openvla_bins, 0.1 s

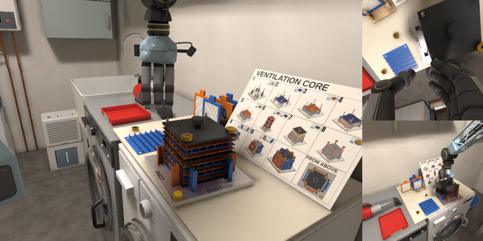R -65 -63 691, -3 93 37, 5 37 -93, 34, tips 0 -30 176, 30 28 178, 0 28 178, -30 27 178. Base. Camera 402, 3 -93 -36

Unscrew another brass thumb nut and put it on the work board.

137 132 113 127 163 140 57 128 128 128 128 128 128 128 128 128 128 128 128 128 128 128
